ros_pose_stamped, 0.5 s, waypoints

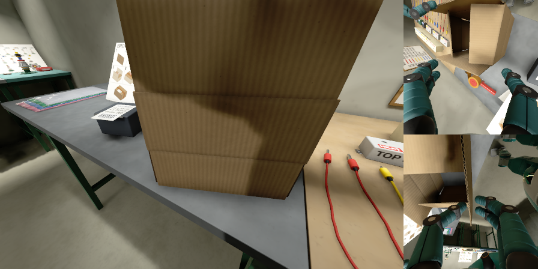R 381 -21 326, 3 33 -94, -100 2 -3, 15, tips 0 -16 146, 12 16 147, -12 15 147. L 529 144 362, -1 -61 -79, 2 79 -61, 117, tips 0 68 146, 12 -67 147, -12 -66 147. Base. Head 7 32. Camera 197 11 252, 84 10 -53, 11 -99 0
right_pose: {position: {x: 0.3810, y: -0.0212, z: 0.3263}, orientation: {x: -0.692, y: 0.702, z: 0.109, w: 0.129}}
right_gripper: {position: 0.0146}
right_thumb: {thumb_x: 0.0000, thumb_y: -0.0162, thumb_z: 0.1455}
right_index: {index_x: 0.0115, index_y: 0.0157, index_z: 0.1467}
right_middle: {middle_x: -0.0115, middle_y: 0.0153, middle_z: 0.1467}
left_pose: {position: {x: 0.5291, y: 0.1440, z: 0.3620}, orientation: {x: 0.013, y: 0.947, z: -0.321, w: 0.000}}
left_gripper: {position: 0.1175}
left_thumb: {thumb_x: 0.0000, thumb_y: 0.0678, thumb_z: 0.1458}
left_index: {index_x: 0.0115, index_y: -0.0671, index_z: 0.1470}
left_middle: {middle_x: -0.0115, middle_y: -0.0665, middle_z: 0.1468}
base: {forward: 0.0000, left: 0.0000, turn_left: 0.000}
head: {pan: 0.115, tilt: 0.557}

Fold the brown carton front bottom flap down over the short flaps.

right_pose: {position: {x: 0.3590, y: -0.0390, z: 0.3255}, orientation: {x: -0.688, y: 0.703, z: 0.117, w: 0.137}}
right_gripper: {position: 0.0004}
right_thumb: {thumb_x: 0.0000, thumb_y: -0.0069, thumb_z: 0.1455}
right_index: {index_x: 0.0115, index_y: 0.0066, index_z: 0.1468}
right_middle: {middle_x: -0.0115, middle_y: 0.0063, middle_z: 0.1468}
left_pose: {position: {x: 0.5288, y: 0.0643, z: 0.3435}, orientation: {x: 0.016, y: 0.990, z: -0.139, w: 0.000}}
left_gripper: {position: 0.1182}
left_thumb: {thumb_x: 0.0000, thumb_y: 0.0682, thumb_z: 0.1458}
left_index: {index_x: 0.0115, index_y: -0.0675, index_z: 0.1471}
left_middle: {middle_x: -0.0115, middle_y: -0.0668, middle_z: 0.1469}
base: {forward: 0.0000, left: 0.0001, turn_left: 0.000}
